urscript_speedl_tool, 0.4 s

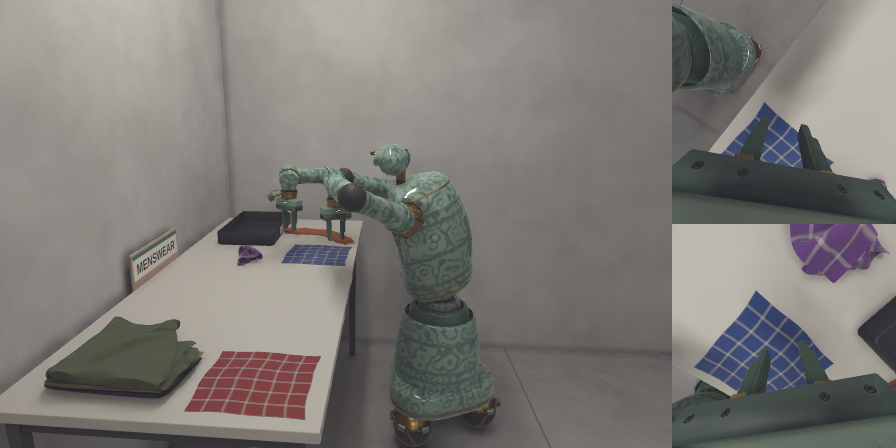R -193 527 1982, -1 100 0, -75 0 66, 40. L -1 527 1828, 1 100 -1, -93 0 -38, 41. Base. Camera 1436, 0 25 97, 100 0 0

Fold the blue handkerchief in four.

speedl(in_tool([-0.102, -0.014, 0.017, 0.00, 0.00, -0.35]), a=5) # right
rq_move(163) # right
speedl(in_tool([-0.058, 0.032, 0.017, 0.00, 0.00, 0.33]), a=5) # left
rq_move(161) # left
set_base([0.000, 0.000, 0.000])
